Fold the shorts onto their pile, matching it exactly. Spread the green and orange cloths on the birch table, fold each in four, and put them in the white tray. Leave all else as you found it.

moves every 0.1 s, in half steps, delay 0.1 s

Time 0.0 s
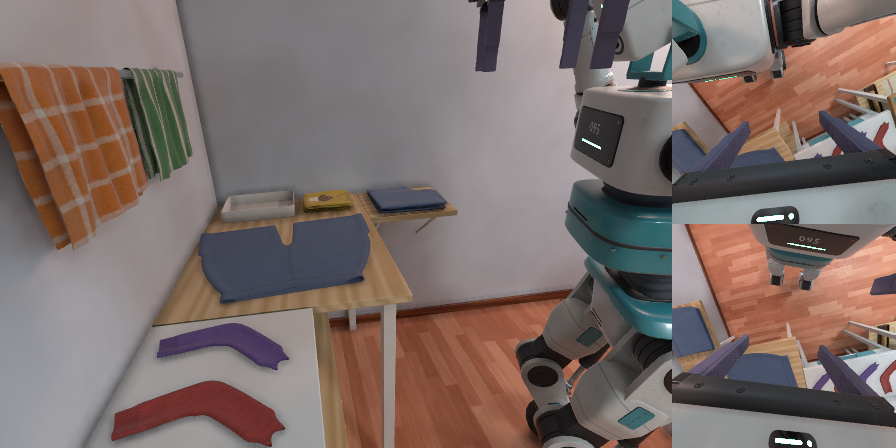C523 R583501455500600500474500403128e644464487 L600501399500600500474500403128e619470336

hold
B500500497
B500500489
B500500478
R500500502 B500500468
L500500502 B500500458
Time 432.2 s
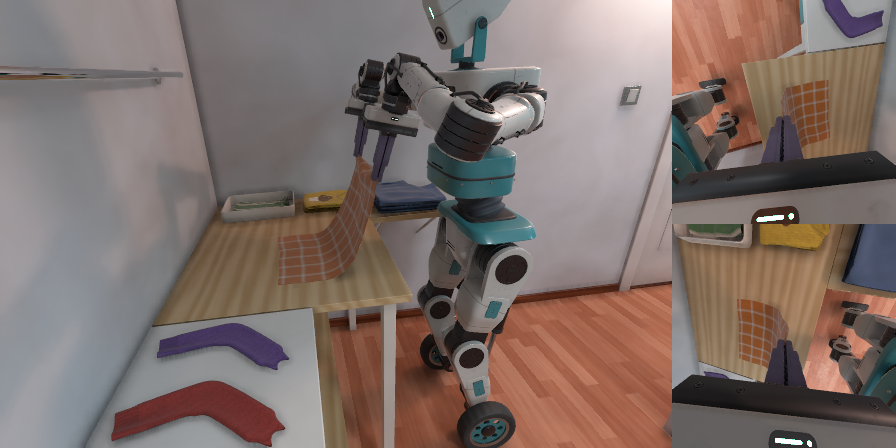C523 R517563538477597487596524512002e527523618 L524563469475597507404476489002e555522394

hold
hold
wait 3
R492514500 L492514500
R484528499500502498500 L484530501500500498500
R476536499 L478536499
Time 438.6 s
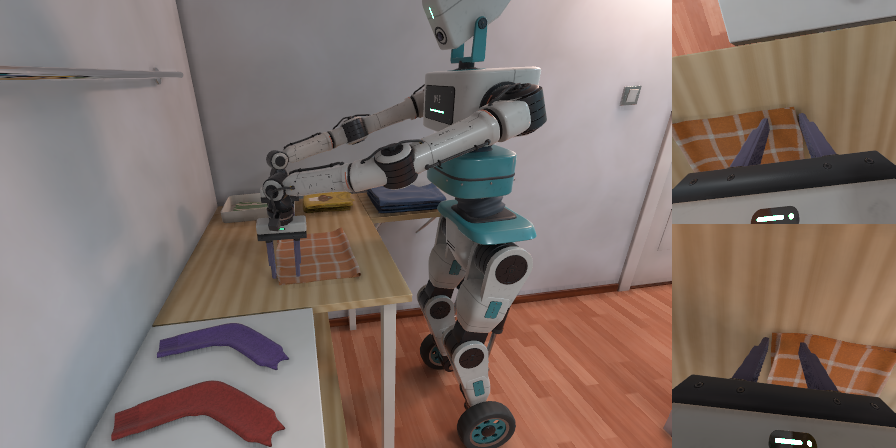C523 R448628532497600492599504512056e516546568 L459628464495600507401496489056e533547439

R496470500 L498470500
R500464500 L500464500
R502460500 L502460500e497476482
R504460502 L504460500
R504476502 L502474500
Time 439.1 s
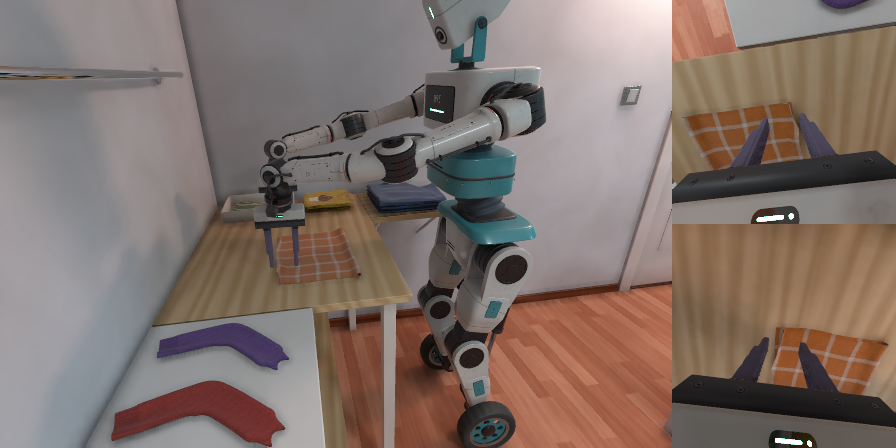C523 R447619532497600493599504512056e515542571 L459619464495600507401496489056e532542435

R502492502
hold
R500500498 L500500500
hold
hold
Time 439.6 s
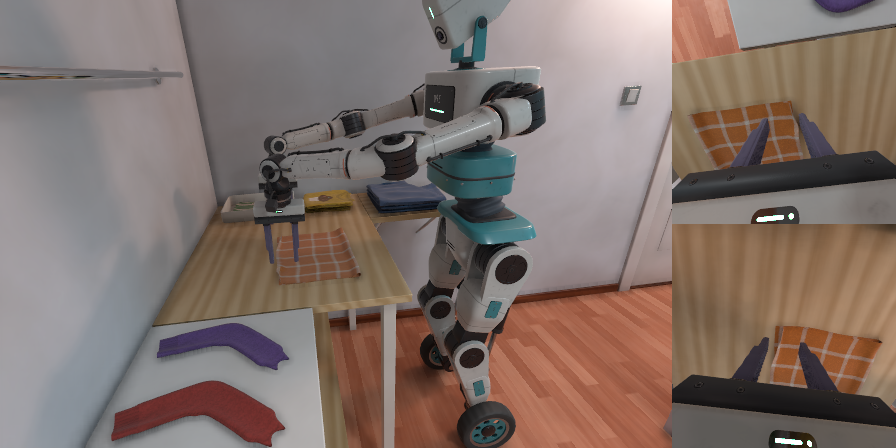C523 R448616532497600493599504512056e515541573 L459617464495600507401496489056e532541434

B504500501
B517500505
B532500509
B542500511
B543501511
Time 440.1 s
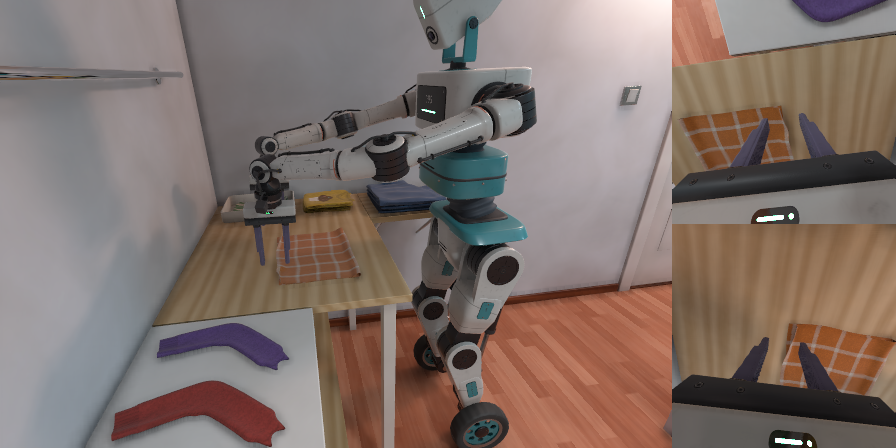C523 R438616528497600492599504514056e507541571 L451616460495600507401496487056e527541432

B534501509
B517500505
hold
hold
hold
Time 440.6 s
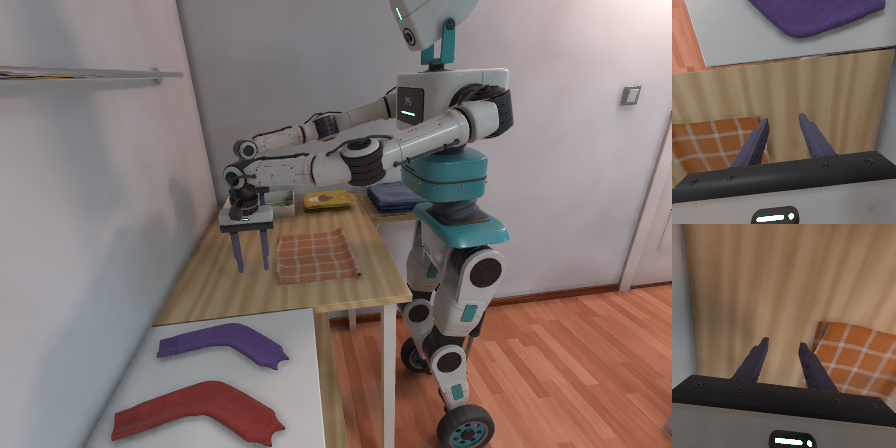C523 R426616523498600492599504516056e491541566 L440616455495600507401496485056e514541428

hold
hold
hold
R520500501500508500500 L504500502498508502500
R538500502498516502500 L506502502498514502500
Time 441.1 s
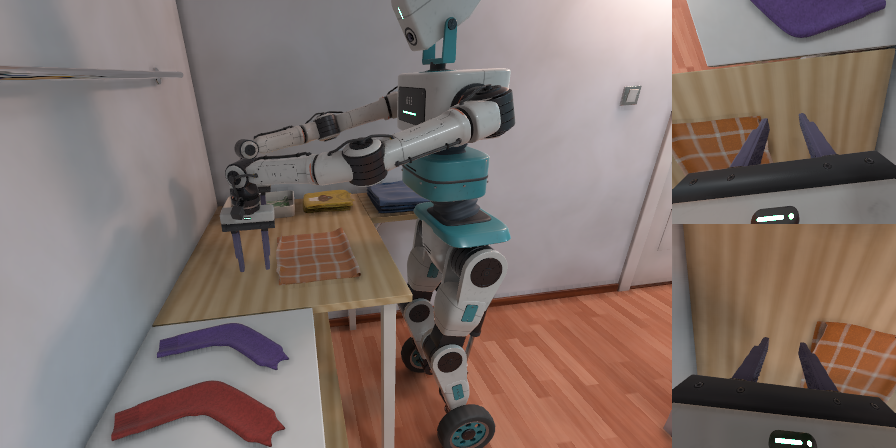C523 R426616523497600492599504515056e492541566 L440616455495600506401496485056e515541428

R550502504498518502500 L506502502496518502500
R554500502498520500497 L508500502496520502497
R558500497498522500500 L508502502496522502500
R558500497498522500500 L508502502496524504500
R560502495498524500500 L510502504496524504500
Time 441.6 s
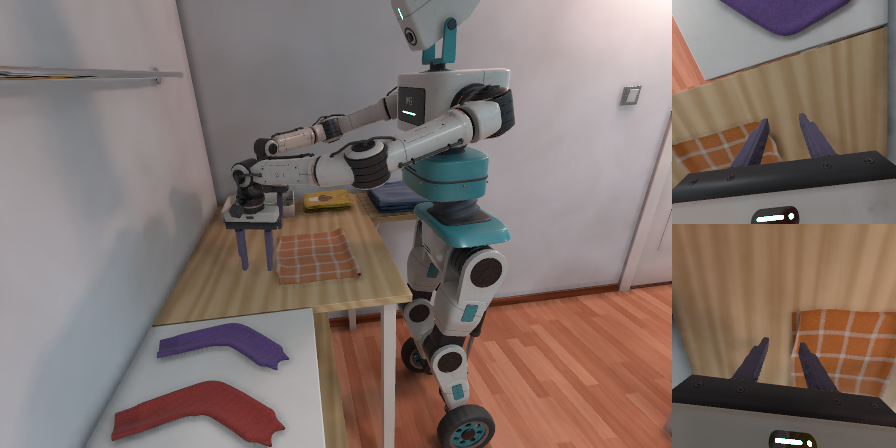C523 R441616523493599492600507496053e495546584 L442617455493600504400493505056e516541425

R562502491496526500500 L512504503494524502500
R563502487496526500500e511510528 L512504503494526502500
R563502485498528500500e509508520 L510504504496528504500
R561502481498528500500 L512504501496528504500
R559504479498528500497 L514504503494528504497
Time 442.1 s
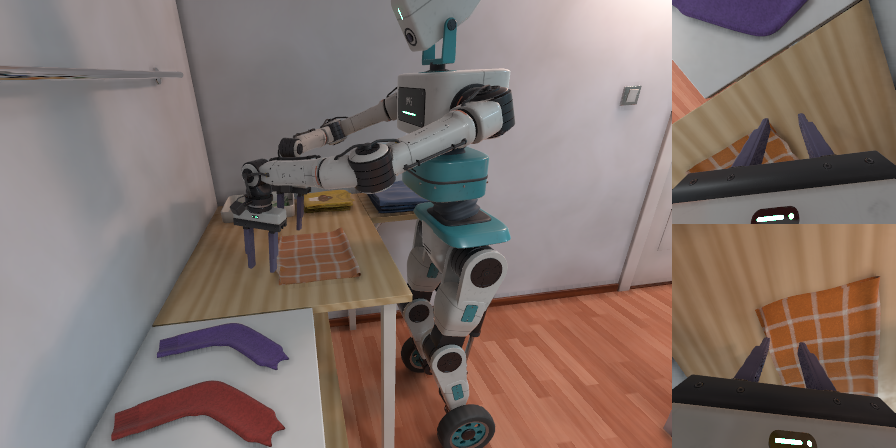C523 R458617520489599491595508470053e498550593 L445618456490599501405490530053e518542420

R559504475496530500500 L512504505494528504500
R559504473496530500496 L512504505494528504500
R555504473498530500500 L514504503494530504500
R551502472498530500500 L514504503494530504500
R547504470496532500500 L512504503494530504500e505494486
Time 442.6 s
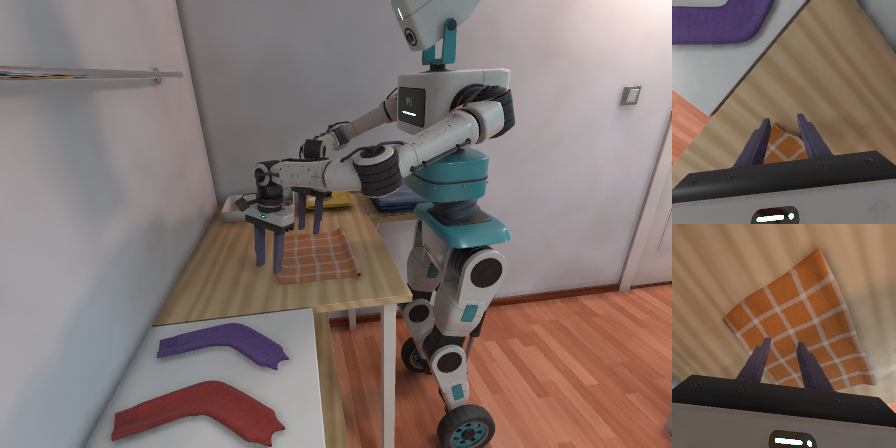C523 R474618513485599492583508444049e500555592 L449619458485599499418488556050e520543416

R543504468496532502500 L514504505494530502497
R540504462498530502497 L514504505496530504500
R540504458498530502500 L514506503496530504500
R540506454498530500500 L514506503494528504500
R538508450498528500500 L514506505494528504500
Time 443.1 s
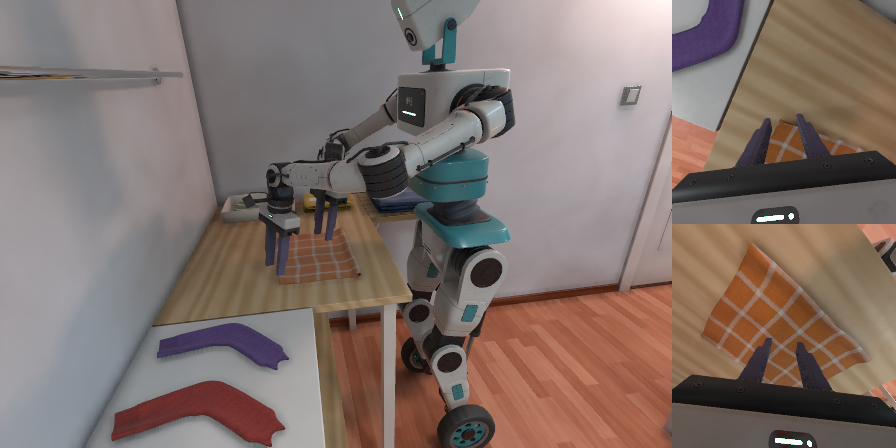C523 R486619503481598495562507422046e501561582 L453620459480598499438489578047e522543412

R536508446498528502500 L516508505494528502500
R533508442496528502500 L516508505494528502497
R529508441496526502497e511514433 L514506505496526504500
R529510441498526502500e513510431 L514506505496524504500
R527508439498524502500 L514506505496524504500
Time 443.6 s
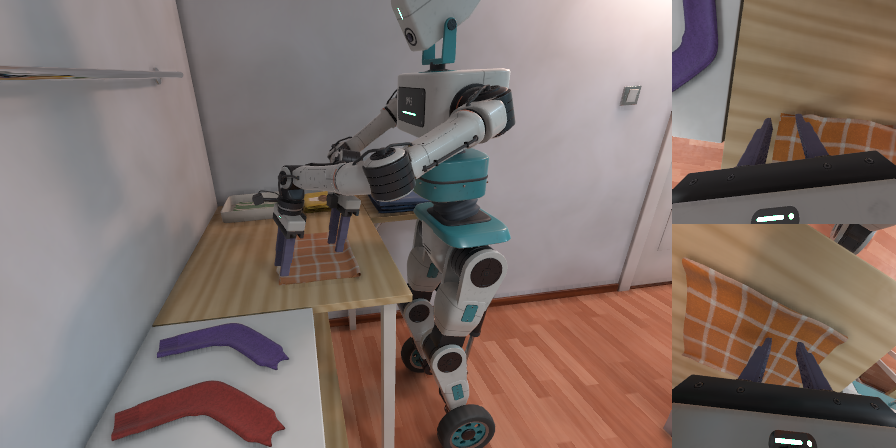C523 R495621487479598498539506408046e504567564 L457622460476597499461492592044e525543408

R523508441498524502496 L512506503496524502500
R519508443496522502500 L512506503496522502500
R517508445496520502500 L512506505496520502497
R516508447498518502500 L512506505496518502500
R512506453498516502500 L510506504496516502500
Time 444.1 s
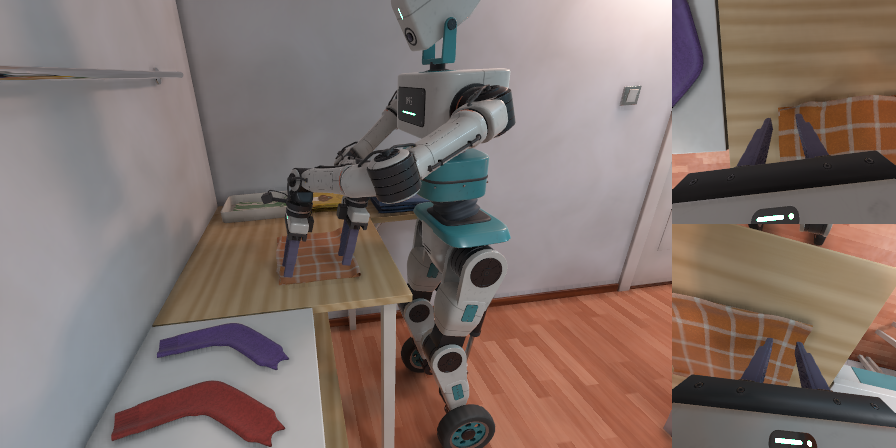C523 R501624471477597501518505402042e510569546 L461624462473596500482495598044e527543406

R507502474 L506504502498510502500
R504500492498502500500
hold
hold
hold
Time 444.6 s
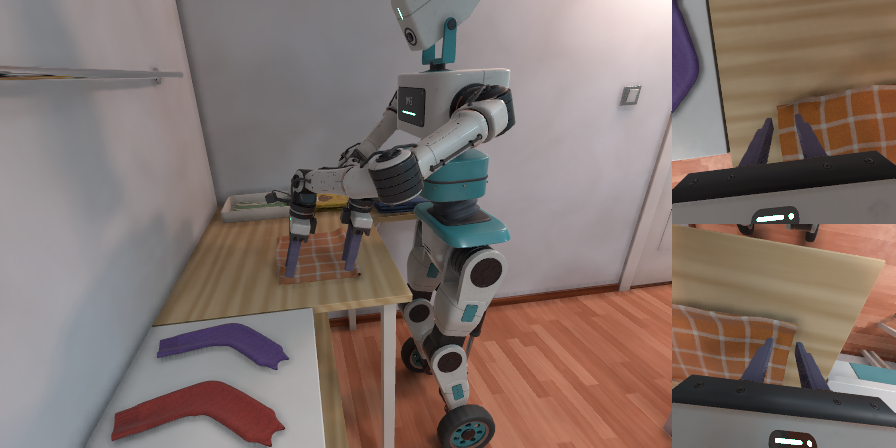C523 R503624466476597501512504401042e513569539 L462624462472596501488496599041e527543405

hold
R500510496 L500508500
R500518492 L500518500
R500524494 L500524500
R500526498 L500524500
R500522500 L500522500
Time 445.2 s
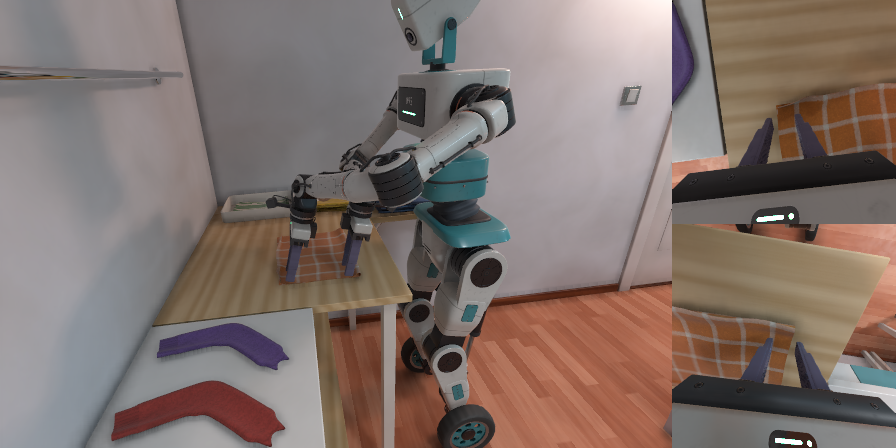C523 R503628465476597502512504401042e514570538 L462628462472596501488496599041e527545405

R500518500 L500518500
R500514500 L500514500
R500508500 L500508500
hold
hold
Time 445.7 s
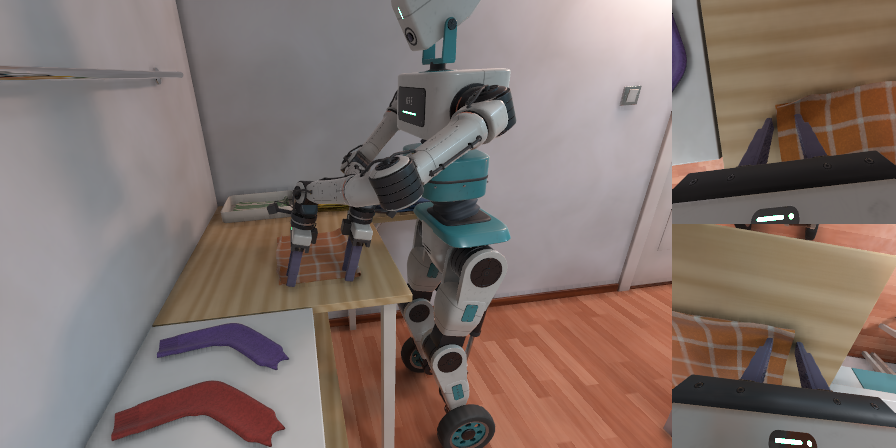C523 R503632465476597501512504401042e515571539 L462632462472596501488496599041e528547406

R500502502500500500493 L500504502500500500494
R500502504500500500487 L498504504500500500488
R500502508502500500500 L498502506502500500500
R498502508502500500481 L500502508502500500482
R498502506502500500500 L500504506
R498502508504500500494 L500504508502500500494
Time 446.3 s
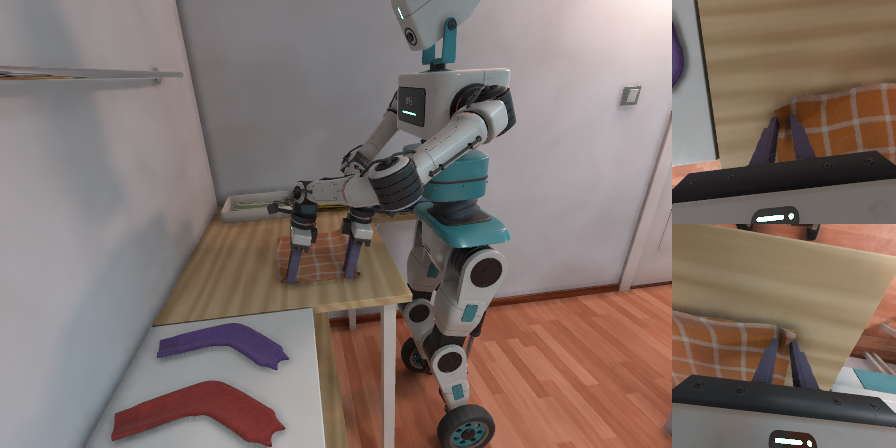C523 R503632466476597502512505401023e515572540 L461632463471596502488495599023e528547406

R498502508e494494500 L500504508
R498502508502500500495 L500504506504500498495
R498502508502500500500 L500504508
R498502506502500500494 L500502506502500500494
R498502508502500500494 L500502508500500500494
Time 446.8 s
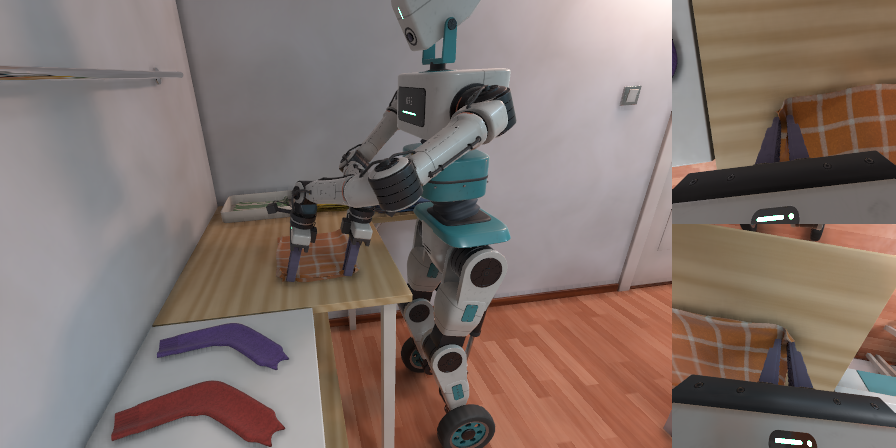C523 R503632468476597504512507401005e514571540 L461632465472596504488492599009e527547407

R498502508 L498502508
R500502506 L498502506
R500502504
L500502502
R500502502
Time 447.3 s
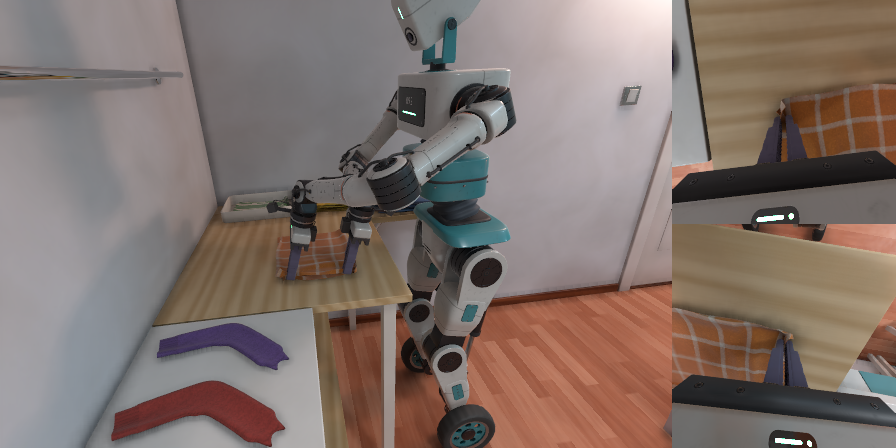C523 R502632469476597505512508401004e514571541 L461632466472596504488492599009e527548408

hold
hold
R500490502 L500490498502500500500
R500476502502500500500 L500476498
R500464498 L498464498502500502500e499476488
R500458498502500500495 L500460498
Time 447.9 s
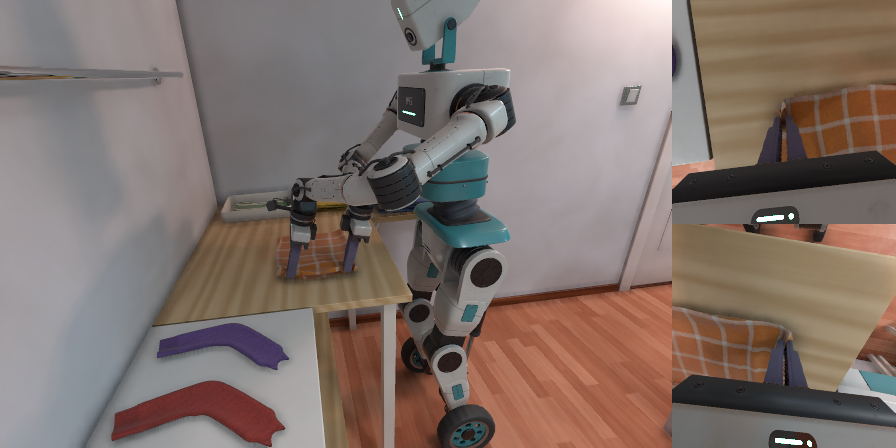C523 R502629470476597505512508401004e513571541 L461629466472596505488492599009e527547407

R498456500504500500500e483472489 L500458498502500500500
R500456500e475462489 L500454500
R500454500e472458493 L500452500502500500500
R500452502e474458495 L500452502
R498452504e476458497 L500454502
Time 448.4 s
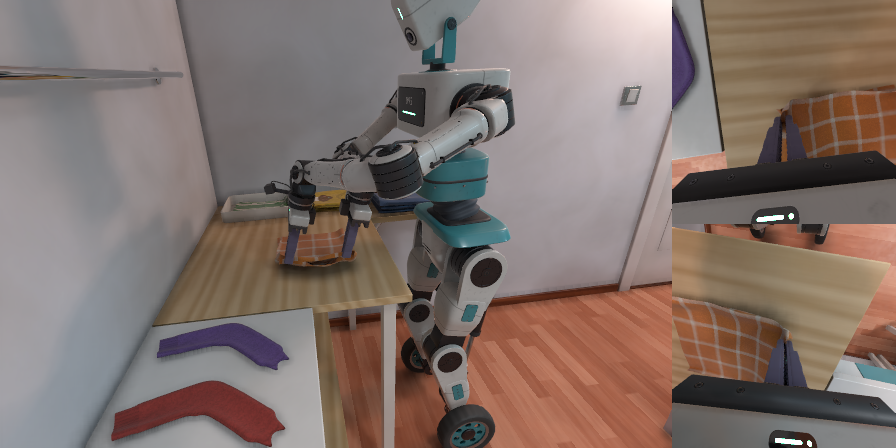C523 R502617470476597507512510401003e508562539 L461617466471595507488489599009e527540404

R500454504e476456499 L498456500
R500458504e478456499 L500458500
R498460504e480456499 L500460502
R498464506e480456501 L500464502
R500472504e484460501 L500470504
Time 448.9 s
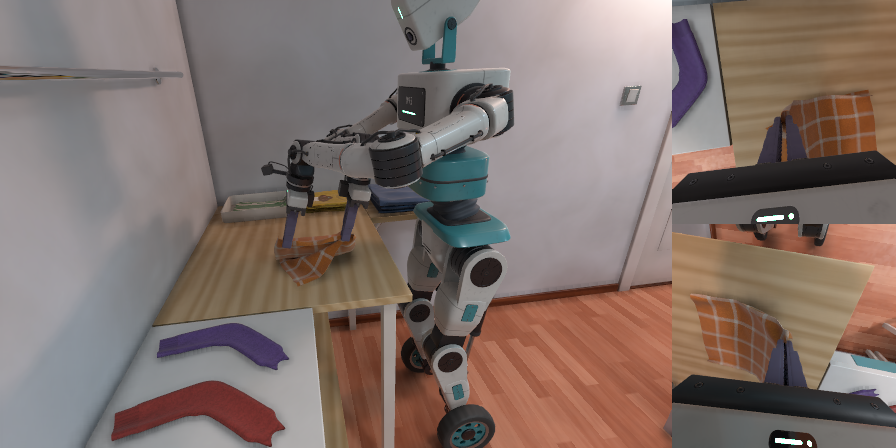C523 R502605471476597507512510401003e501550538 L461605467471595507488489599009e527534402

R500484502e492476498 L500482502
hold
R500500500
hold
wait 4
R502508496 L500508496
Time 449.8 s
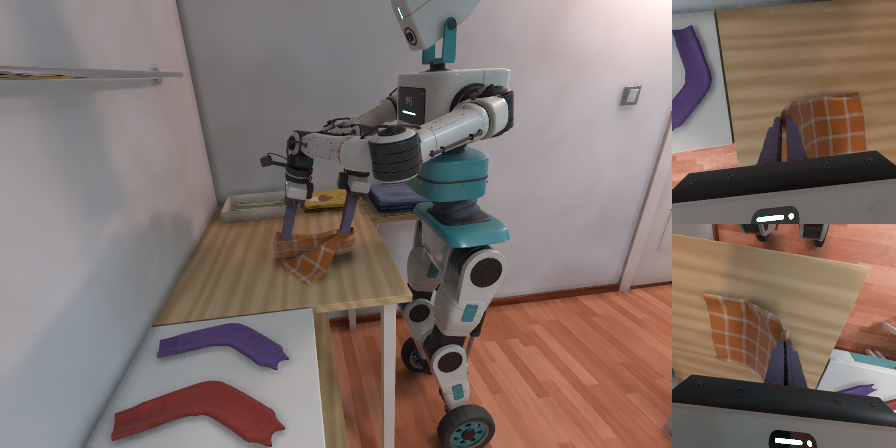C523 R502601471476597507512510401003e499545539 L461600467471596507488489599009e526532402

R504516490e500492494 L502516490498500500500
R503522486498500502500e500486490 L501522488
R503522486e502494492 L501524488
R503524486 L501526486
R503528486498500498500 L503528486498500500500
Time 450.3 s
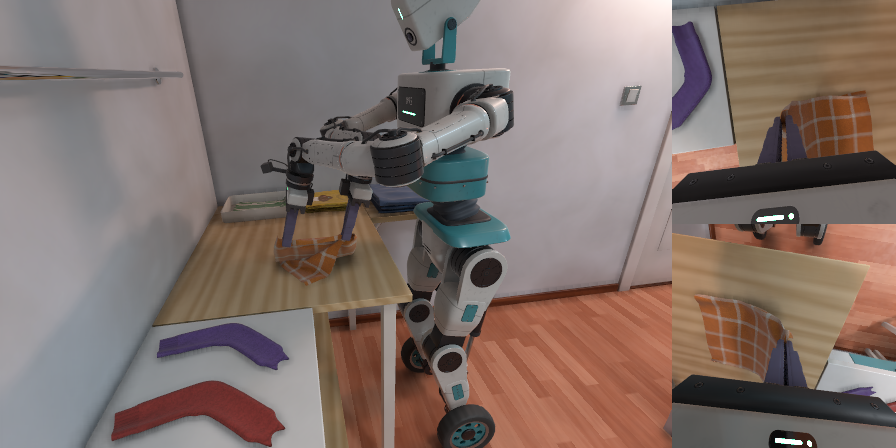C523 R503605469475597507512510401003e500543537 L461605465471596506489490599009e527534402

R503530486 L503530488
R503530486498500500500 L501530488
R503530488 L501530488
R503530488 L502530490498500500500
R504528490 L502528490
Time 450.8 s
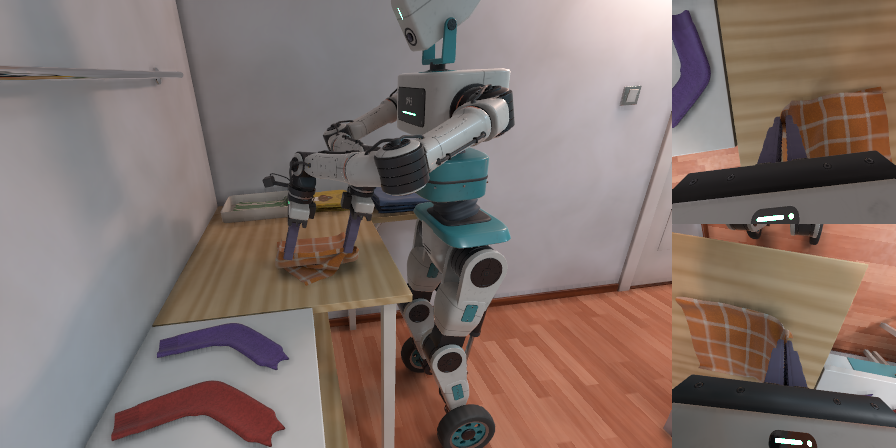C523 R504613465476597506512509401003e502547534 L462613461471596505489491599009e529538400

R504526490498500500500 L502526492
R504522492 L502522492
R504520494 L502520494
R502512496
L500504500
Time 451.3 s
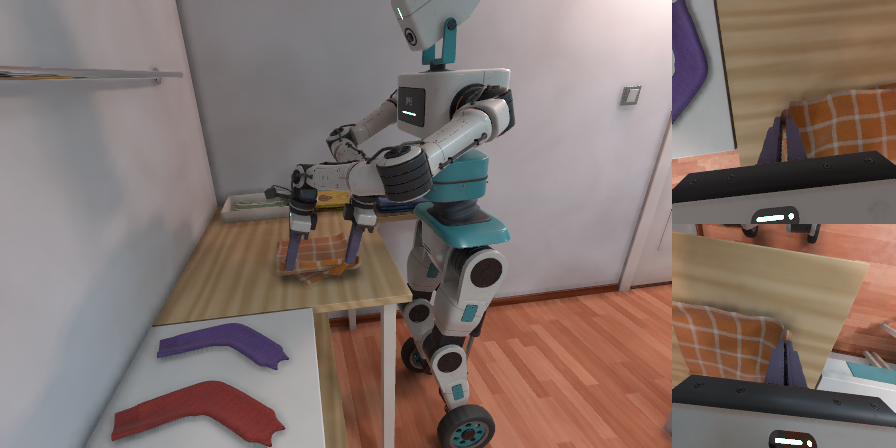C523 R505620463476597505512508401003e505551532 L462620459471596504489492599009e530541400

hold
hold
hold
R498486502 L498486502
R496474504 L498472502
R496468506 L498466504
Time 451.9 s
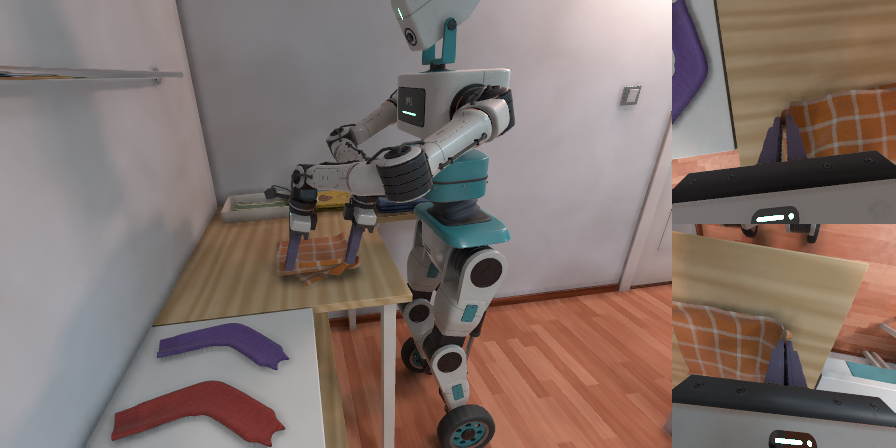C523 R505618463476597505512508401003e504550532 L462618459471596505489492599009e530541400

R496466506e490478502 L498468504
R494464508502500500500 L496464506502500500500
R495462512 L498462510
R497458516502500500500 L499456512
R495454518 L497454518502500500500
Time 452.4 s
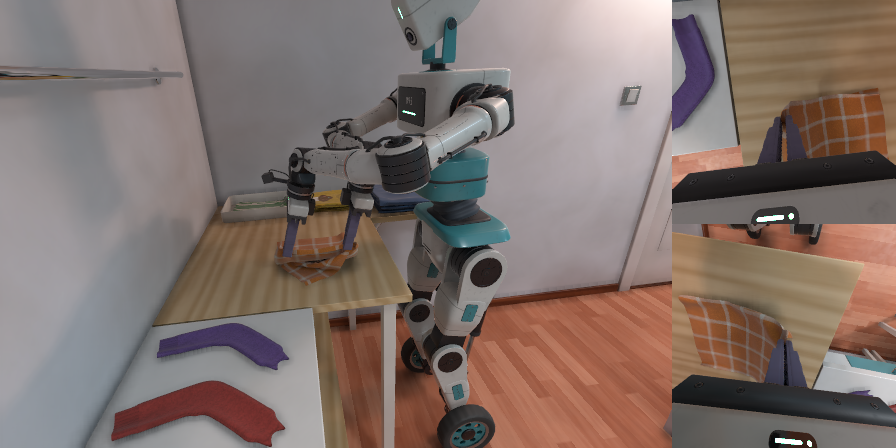C523 R503608465476597505512508401003e502545534 L462608461471596505489491599009e529537400

R495462524504500500500e483466515 L497462522
R495472528e481460517 L497472526
R496484534500500500500e481480531 L497484532
R494494540e482496543 L496492538498500498500
R494498548498500498500e478488553 L494498546496500498500
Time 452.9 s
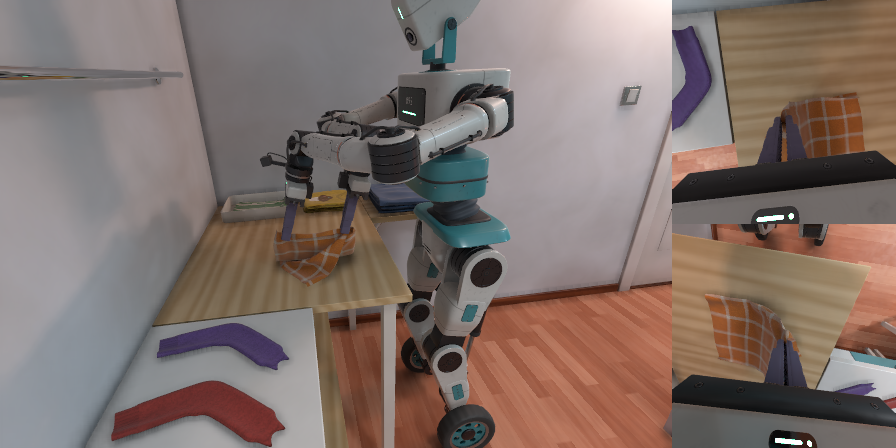C523 R502600473475597506512509401003e497538540 L461600468472596506489490599008e526533403

R494498552496502498500e478476553 L492500552496500500500
R495500554e481482559 L495500554496500500500
R495500556498500498500 L495500554496498500500
R495502554496500498500 L494502552496500500500
R494506550496500500500 L494504550496500500500
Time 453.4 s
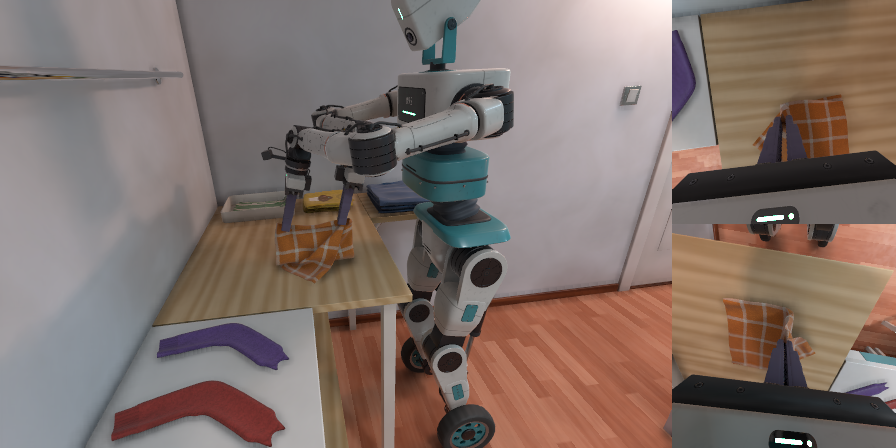C523 R500600488476597503512505401003e492535555 L459600483472596502488494599009e518533416

R494514546496500500500 L494514546
R496524542496500498500 L494524544498500502500e486504543
R496530542496500498500 L494530542
R496532540494500500500 L496530540496500500500
R496532536 L498532536
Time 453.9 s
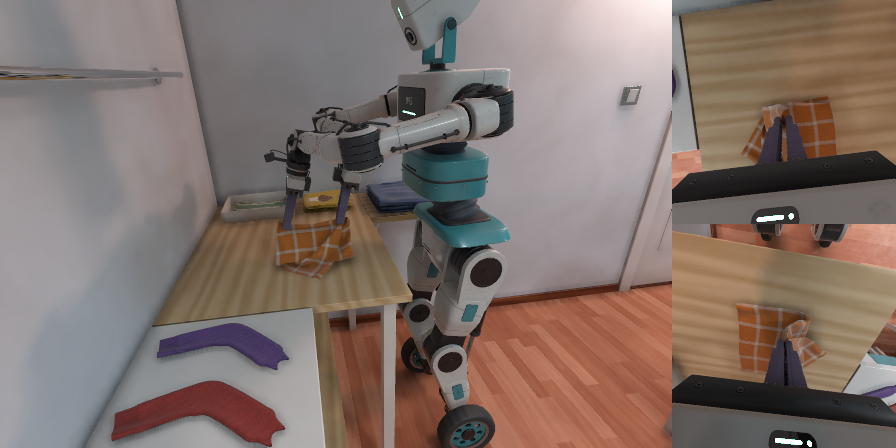C523 R499606501477597498512501401003e491538572 L458606496472596500488497599009e513534429

R496532536496500498500 L496530534498500500500
R495530532496500498500 L495530532498500500500
R495530532496500500500e516524543 L495530532
R497530530e514520539 L495528530498502500500
R497528528498500500500 L497528528
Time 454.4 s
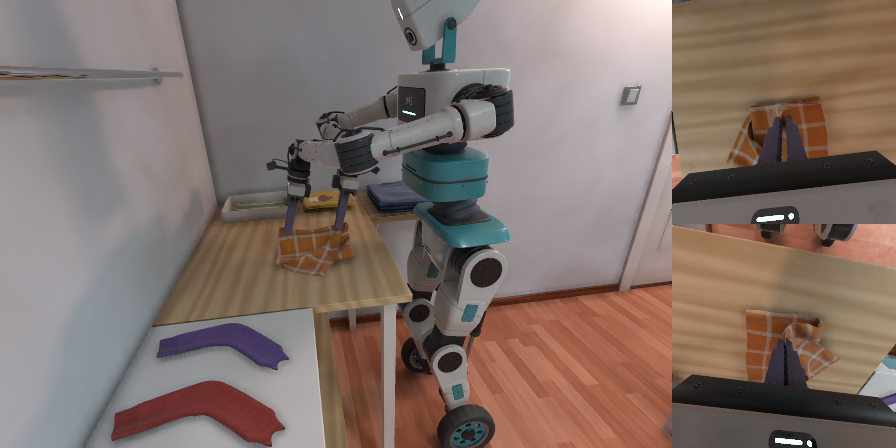C523 R498615510477597494512497401003e494543585 L456614505473596497488500599009e511539441

R495526528498500500500 L497526526498500502500
R495524526 L495524524
R497522522498500500500 L495522524498500500500
R499520518 L495518520
R499512512 L497510512
